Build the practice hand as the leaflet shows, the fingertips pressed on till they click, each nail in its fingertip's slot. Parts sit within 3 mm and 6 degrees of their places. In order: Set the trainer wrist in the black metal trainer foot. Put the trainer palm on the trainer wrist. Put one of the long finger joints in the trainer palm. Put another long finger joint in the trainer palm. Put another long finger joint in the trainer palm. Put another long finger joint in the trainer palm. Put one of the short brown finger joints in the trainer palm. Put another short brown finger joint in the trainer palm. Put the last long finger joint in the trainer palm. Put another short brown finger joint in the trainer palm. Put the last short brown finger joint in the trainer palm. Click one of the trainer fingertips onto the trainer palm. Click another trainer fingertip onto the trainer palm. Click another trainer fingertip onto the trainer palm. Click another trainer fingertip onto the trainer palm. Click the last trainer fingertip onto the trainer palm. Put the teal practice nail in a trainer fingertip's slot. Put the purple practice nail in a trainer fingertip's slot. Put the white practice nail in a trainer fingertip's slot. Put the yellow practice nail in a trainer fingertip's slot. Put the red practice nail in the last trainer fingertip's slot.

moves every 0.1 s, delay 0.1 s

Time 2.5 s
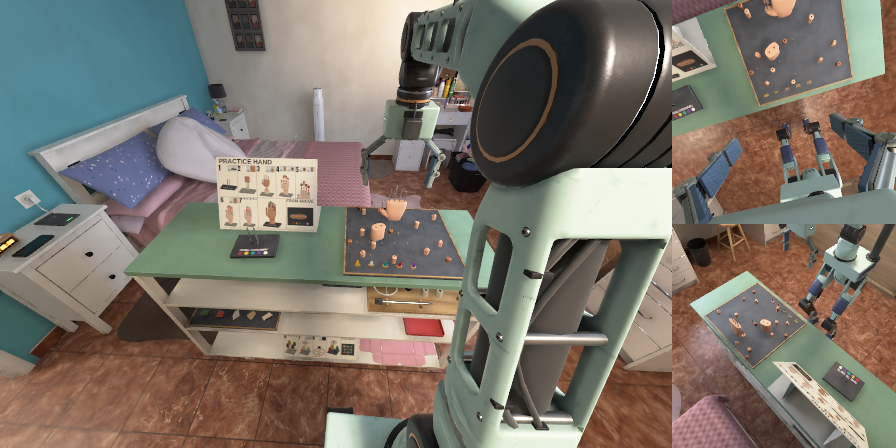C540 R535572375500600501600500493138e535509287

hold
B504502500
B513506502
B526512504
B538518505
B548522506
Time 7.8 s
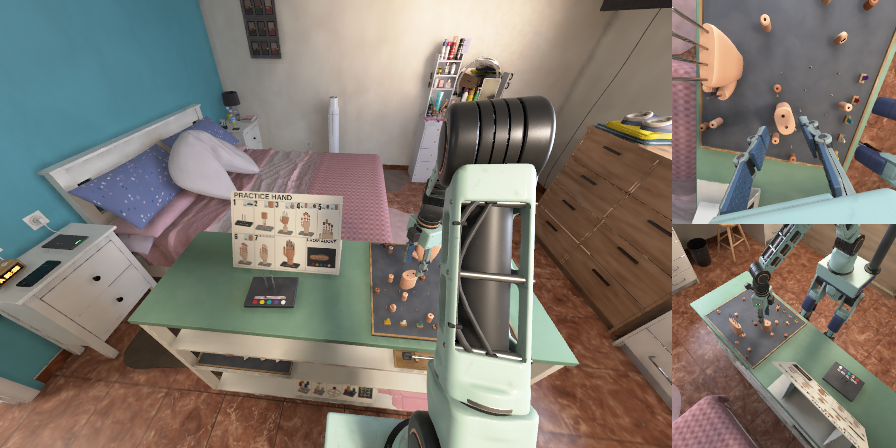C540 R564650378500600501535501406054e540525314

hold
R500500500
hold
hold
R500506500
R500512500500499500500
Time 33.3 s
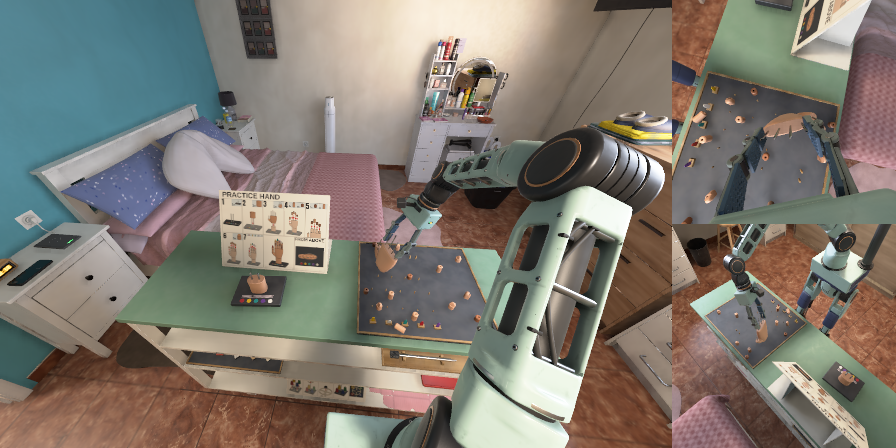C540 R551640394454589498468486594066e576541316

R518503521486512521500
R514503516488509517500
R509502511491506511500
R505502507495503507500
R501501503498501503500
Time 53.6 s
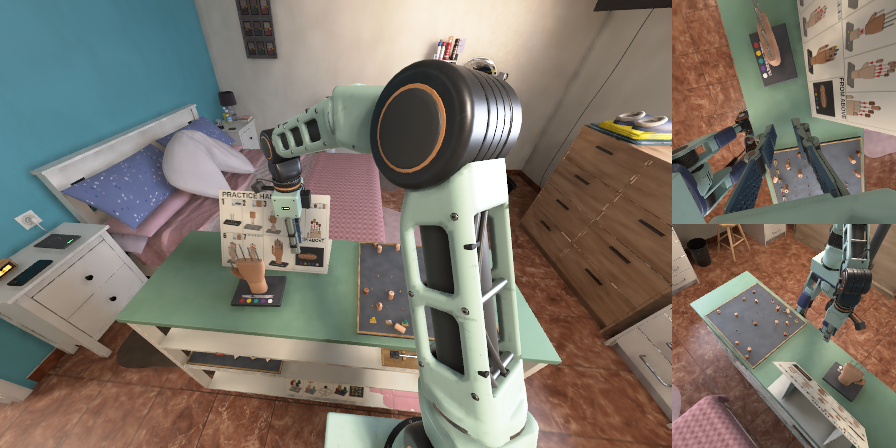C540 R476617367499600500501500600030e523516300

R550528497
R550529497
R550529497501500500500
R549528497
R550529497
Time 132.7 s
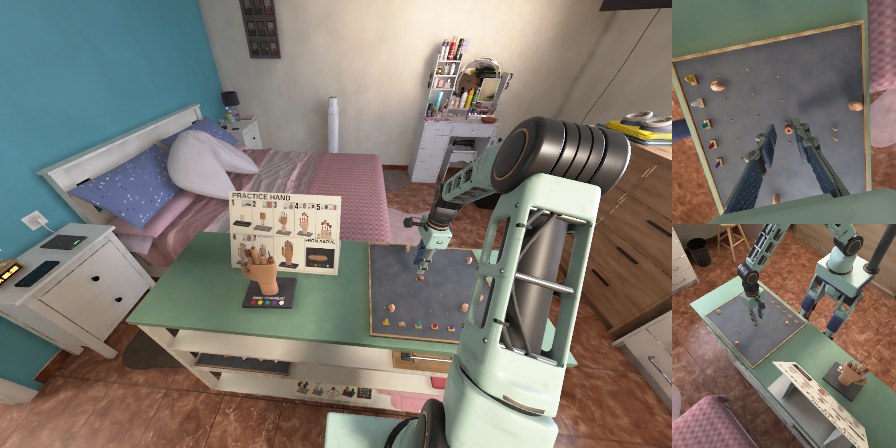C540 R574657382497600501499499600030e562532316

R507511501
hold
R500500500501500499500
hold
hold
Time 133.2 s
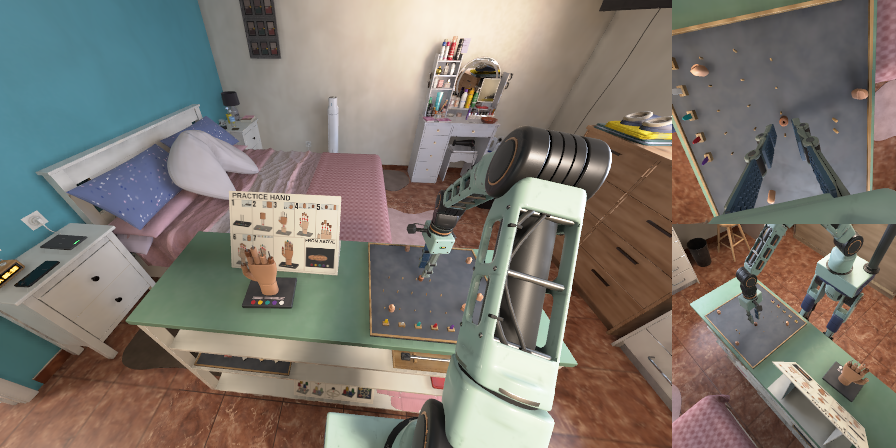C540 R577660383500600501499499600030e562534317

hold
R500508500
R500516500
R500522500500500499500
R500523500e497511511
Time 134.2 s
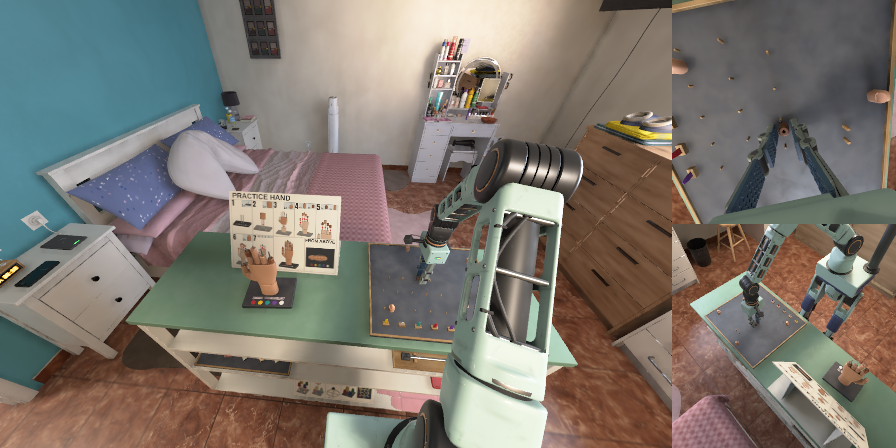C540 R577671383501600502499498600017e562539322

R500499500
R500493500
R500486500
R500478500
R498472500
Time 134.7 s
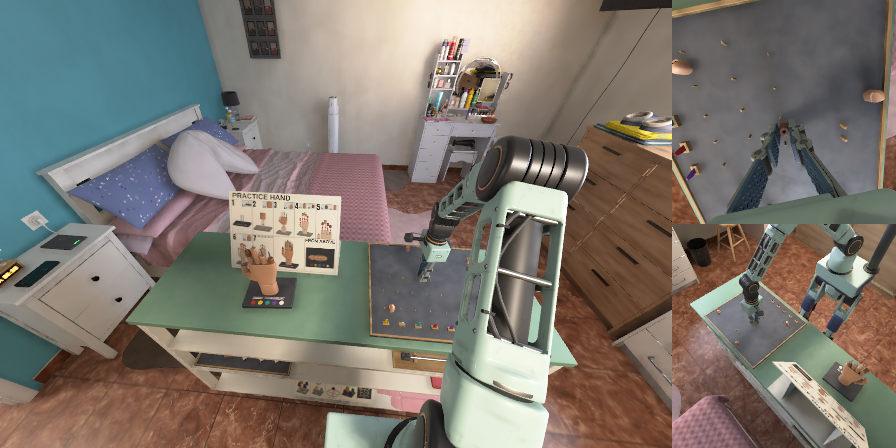C540 R577667383501600502499498600016e561536319

R489469499
R477469498
R464469497499500500500
R454470496
R449472495
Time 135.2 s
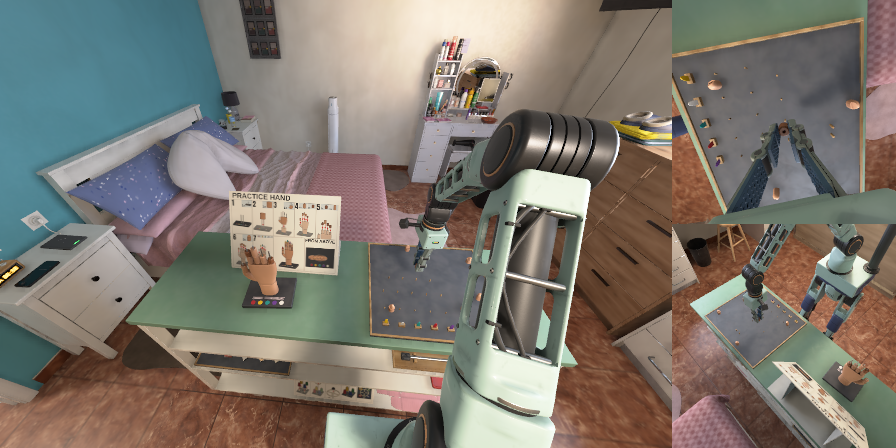C540 R565650381501600502499498600016e552525311

R448473495
R449473495
R449473495
R449473495499500501500
R448473496
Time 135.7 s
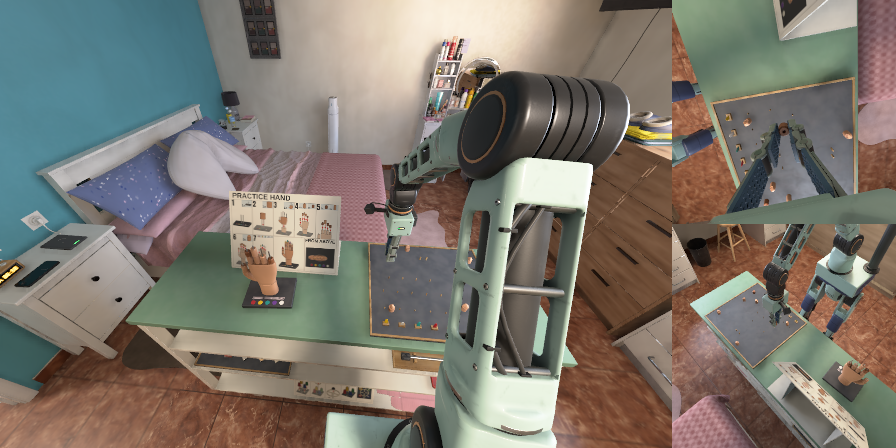C540 R536635378501600502499498600016e540517303

R449474496
R449474495
R449474495
R449473495
R448473495499500501500
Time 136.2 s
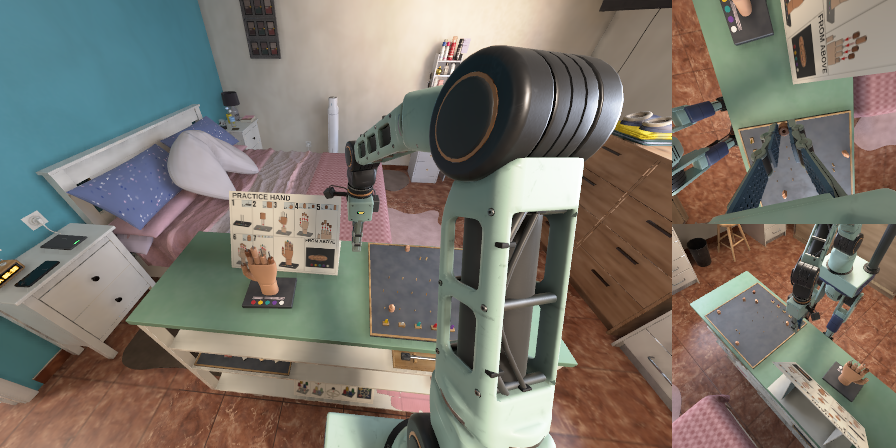C540 R508620375500600501499499600016e530514298

R448474495
R446476495
R447480495
R444483495
R444487495
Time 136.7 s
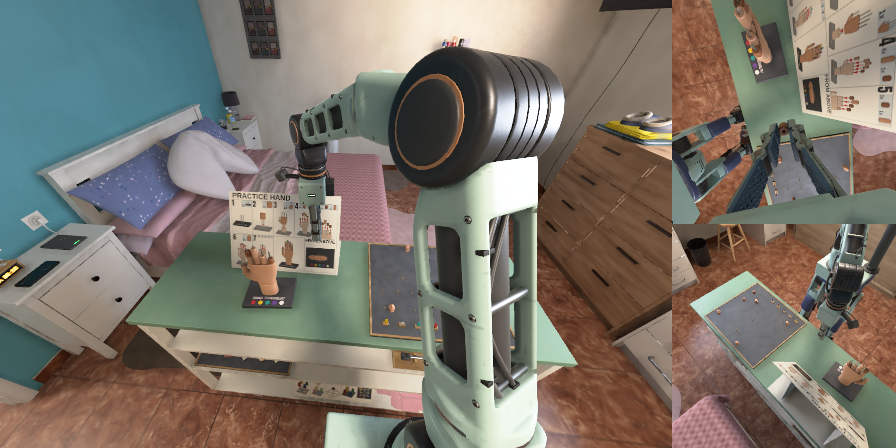C540 R475606372500600500500500600016e521516300

R443493494
R445498494
R450502495
R459504496
R472504497
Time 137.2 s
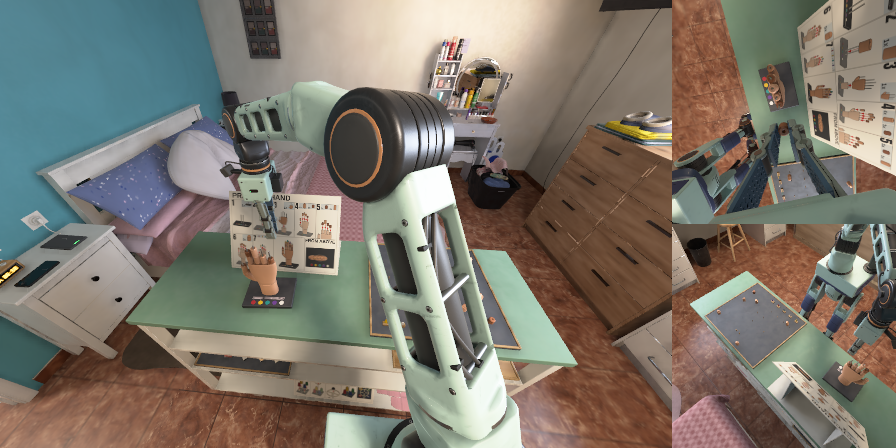C540 R449604369500600500500500600016e507524305

R483502498
R492501500
R498500500
hold
hold
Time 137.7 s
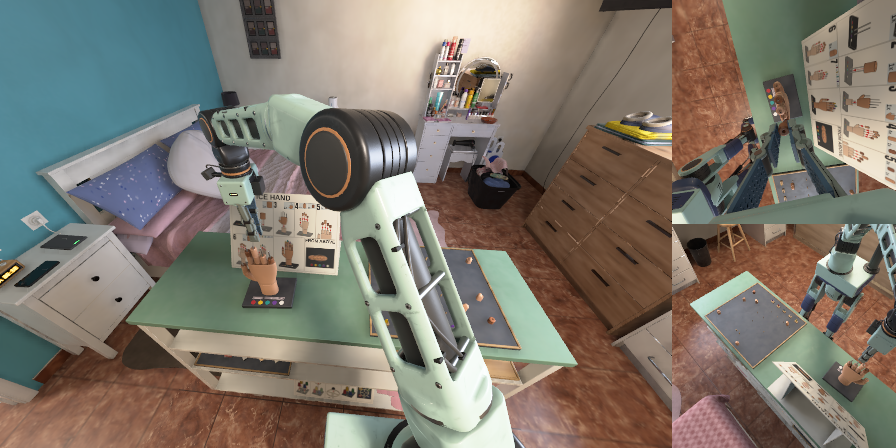C540 R443605368499600500500500600016e504525306

hold
R500506500
R501512499
R501517499
R501519500
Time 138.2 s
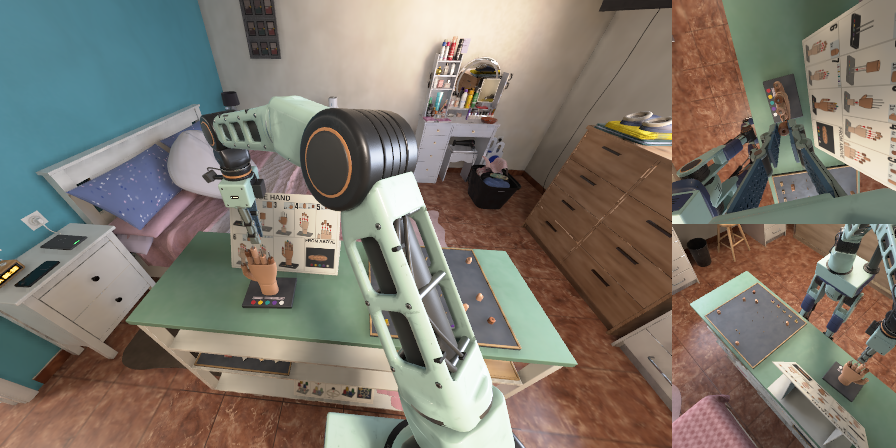C540 R443609368499600500500500600016e504525307

R501516500
R500511500
R500510500
R500511500
R500513500
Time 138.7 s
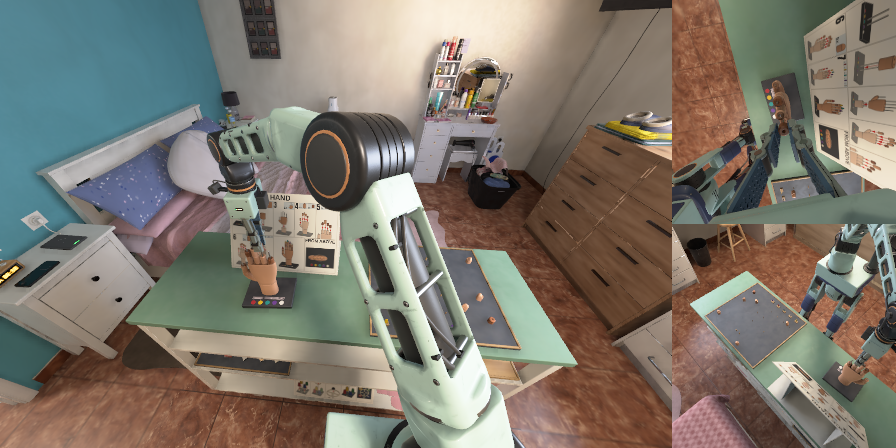C540 R443616368499600500500500600016e504527308

R500515500
R500513500
R500508500
hold
hold
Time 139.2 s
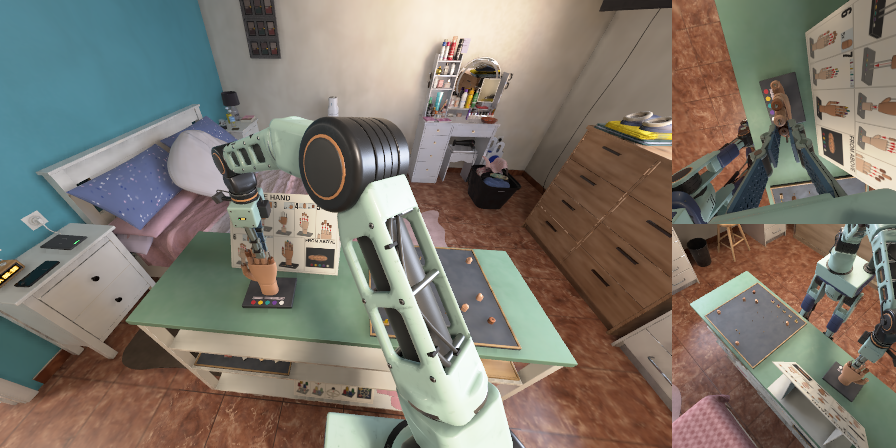C540 R443622368499600500500500600016e504528309

hold
R500500500500500500514
hold
hold
hold
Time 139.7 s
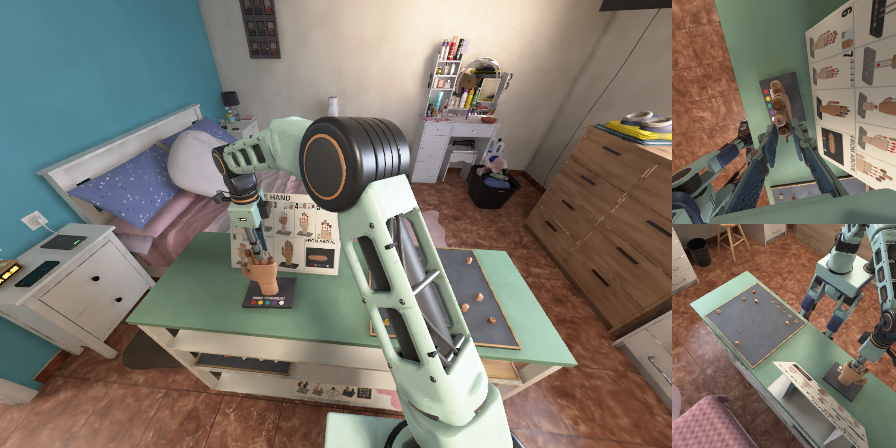C540 R443622368499600500500500600031e504528309

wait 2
R500496500
R500489500
R500480500
R500470501500500499500
R503468500
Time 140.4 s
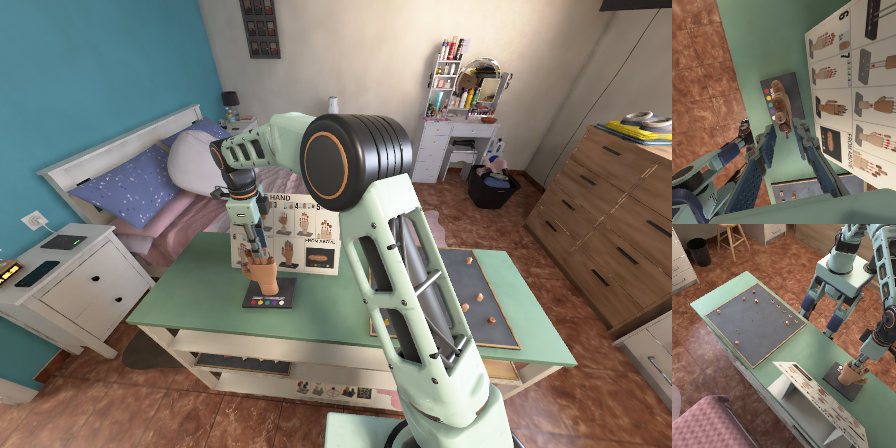C540 R443616368499600500500499600030e504526307

R509474498
R521482497499501500500
R536489495
R549498493
R557504492500501500500
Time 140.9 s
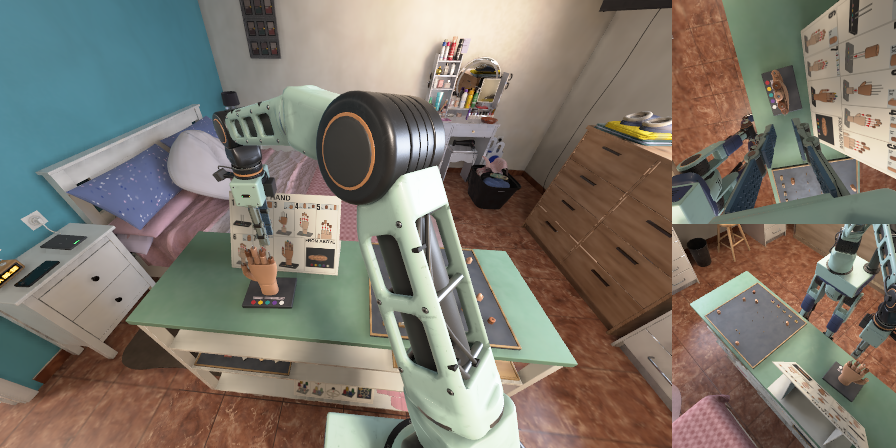C540 R458605366500600500500500600031e514518300

R559509491
R559513491
R559516491499501499500
R558518491500502499500
R557520491
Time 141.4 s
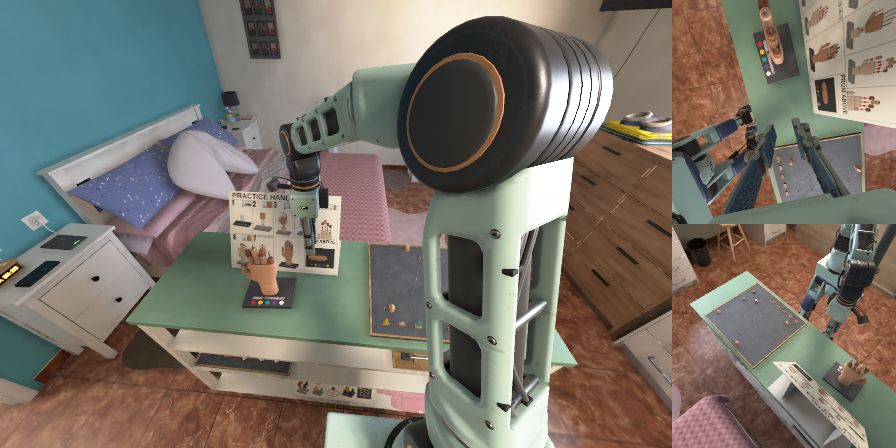C540 R487612362500600500502500600031e527510289

R557520491500501500500
R557520492
R558520491499501499500
R557520491500501499500
R556520492500501499500
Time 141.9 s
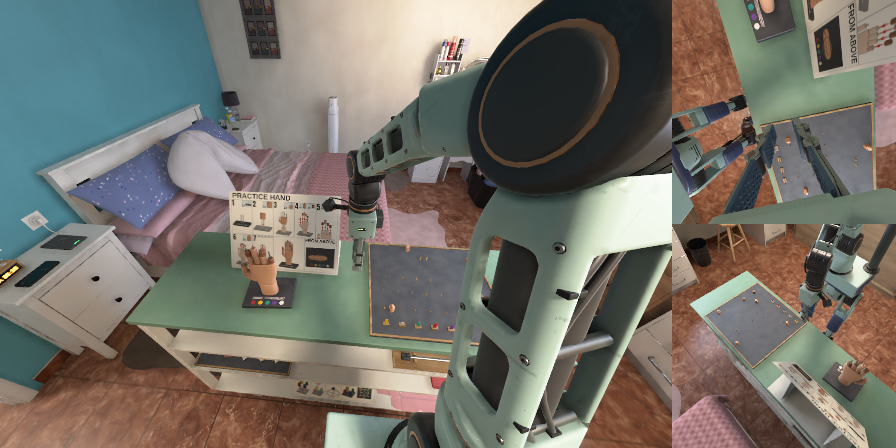C540 R519624357500600500504500600031e535507284

R557520491500501499500
R556520491500501499500
R556520491e511503506
R558521491500501499500
R558521491
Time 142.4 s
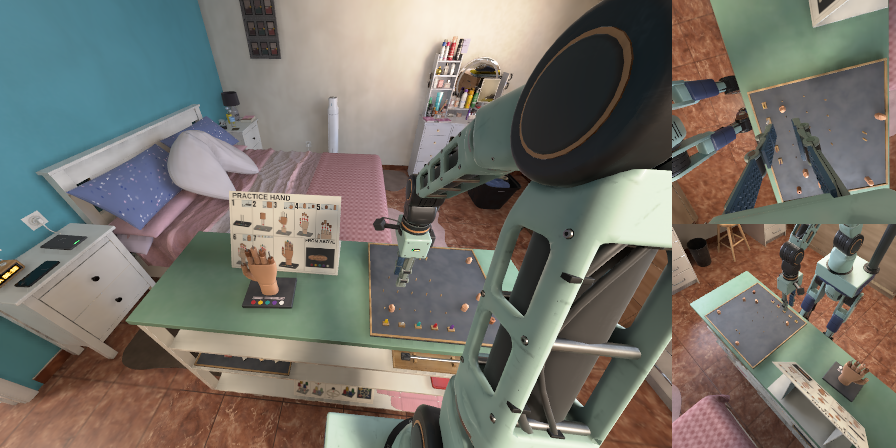C540 R551635353500600501506499600031e543509287

R556520492501501499500
R557520492501502499500
R556520492
R557521491
R556520492500501499500
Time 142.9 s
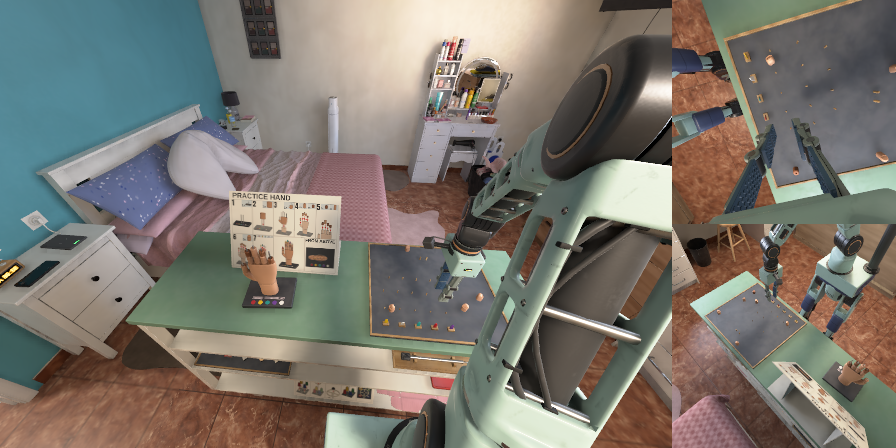C540 R583646348500600501508499600030e557514294

R556520492
R557521491501501499500
R554520492
R546517493501501499500
R534512495
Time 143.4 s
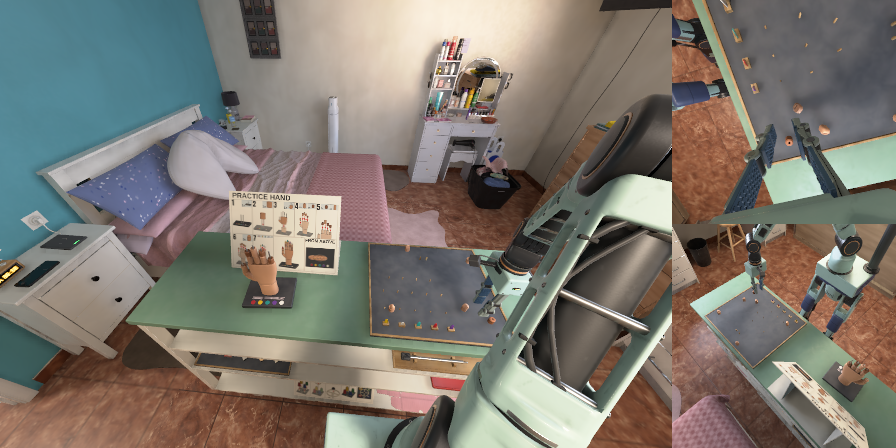C540 R613657344500600501509499600031e575524298

R523508497
R512504499
hold
R501500500
hold
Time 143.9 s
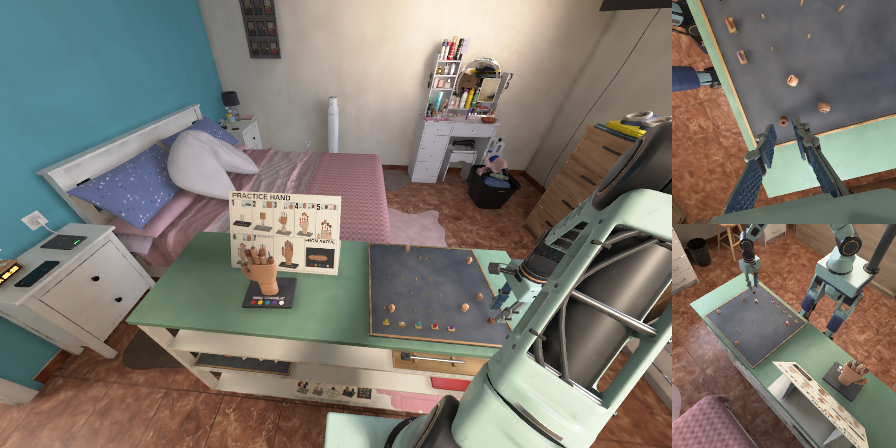C540 R622661342501600502510498599030e579527298

hold
hold
R500508500e500504507
R500516500499500500500e504509510
R500522500e508513510
R500523500e508513509
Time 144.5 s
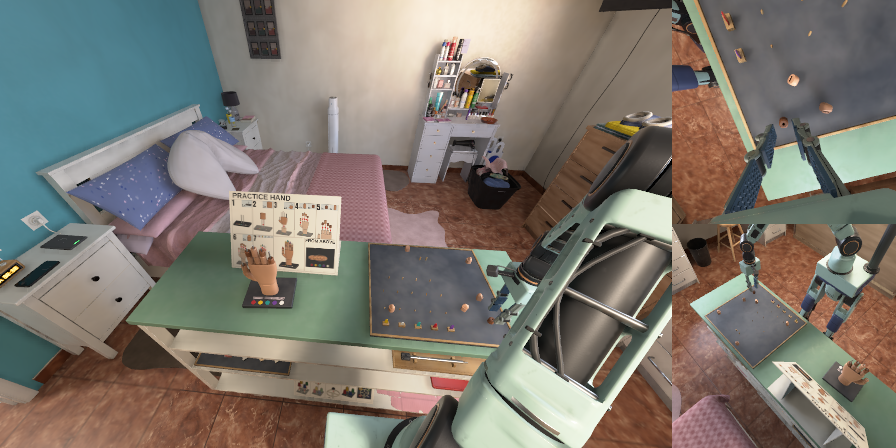C540 R622665342501600501510499600031e581531301

R500517499e506510507
R500508500500500500481
hold
R500501500
hold
